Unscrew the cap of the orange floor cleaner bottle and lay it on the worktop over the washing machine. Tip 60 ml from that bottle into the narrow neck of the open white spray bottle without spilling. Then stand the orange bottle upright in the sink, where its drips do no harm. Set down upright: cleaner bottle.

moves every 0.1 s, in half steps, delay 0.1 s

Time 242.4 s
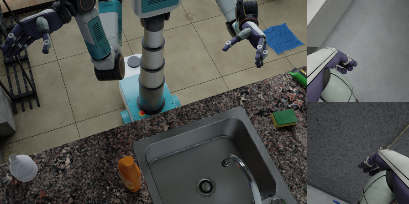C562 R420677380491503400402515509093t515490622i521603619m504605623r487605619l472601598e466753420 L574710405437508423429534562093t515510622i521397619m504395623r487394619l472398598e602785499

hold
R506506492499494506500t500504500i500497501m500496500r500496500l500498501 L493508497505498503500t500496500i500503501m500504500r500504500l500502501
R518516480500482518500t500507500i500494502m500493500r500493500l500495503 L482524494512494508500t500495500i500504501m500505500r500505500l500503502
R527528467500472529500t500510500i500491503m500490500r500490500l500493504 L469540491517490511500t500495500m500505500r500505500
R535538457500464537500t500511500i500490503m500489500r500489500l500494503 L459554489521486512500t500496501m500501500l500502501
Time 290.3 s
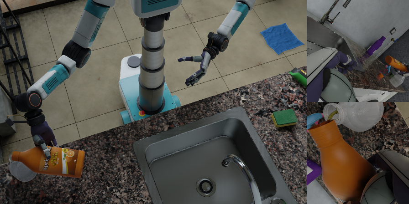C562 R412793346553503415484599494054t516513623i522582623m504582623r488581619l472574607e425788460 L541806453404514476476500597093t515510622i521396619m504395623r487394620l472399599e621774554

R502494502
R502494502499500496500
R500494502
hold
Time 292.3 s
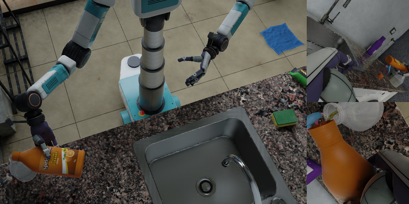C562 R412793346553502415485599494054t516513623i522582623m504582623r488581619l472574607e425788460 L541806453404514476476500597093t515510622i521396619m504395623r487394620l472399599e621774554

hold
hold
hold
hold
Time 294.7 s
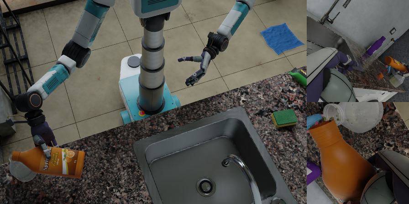C562 R412796346553508415477597495054t516513623i522582623m504582623r488581619l472574607e425788461 L541806453404514476476500597093t515510622i521396619m504395623r487394620l472399599e621774554

R497512503500500516500
R495510503501500514500
R495506503501500512500
R496504501500500510500
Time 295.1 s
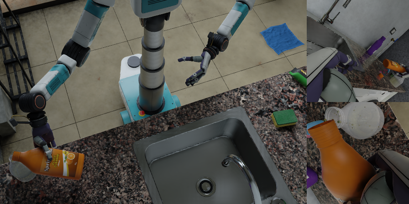C562 R411798346551514415467594495054t516513623i522582623m504582623r488581619l472574607e424789462 L541806453404514476476500597093t515510622i521396619m504395623r487394620l472399599e621774554

R498504500500500508500
R498500502
hold
hold
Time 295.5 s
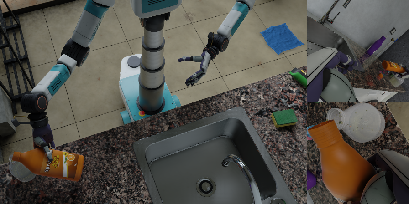C562 R410800346551516415463593495054t516513623i522582623m504582623r488581619l472574607e424789463 L541806453404514476476500597093t515510622i521396619m504395623r487394620l472399599e621774554

hold
hold
hold
hold
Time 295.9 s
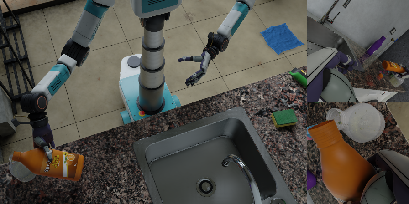C562 R410800346551516415463593495054t516513623i522582623m504582623r488581619l472574607e424789463 L541806453404514476476500597093t515510622i521396619m504395623r487394620l472399599e621774554

hold
hold
hold
hold
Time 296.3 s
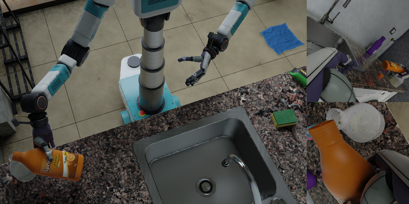C562 R410800346551516415463593495054t516513623i522582623m504582623r488581619l472574607e424789463 L541806453404514476476500597093t515510622i521396619m504395623r487394620l472399599e621774554

hold
hold
hold
hold
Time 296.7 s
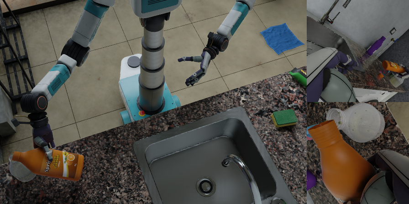C562 R410800346551516415463593495054t516513623i522582623m504582623r488581619l472574607e424789463 L541806453404514476476500597093t515510622i521396619m504395623r487394620l472399599e621774554

hold
hold
hold
hold
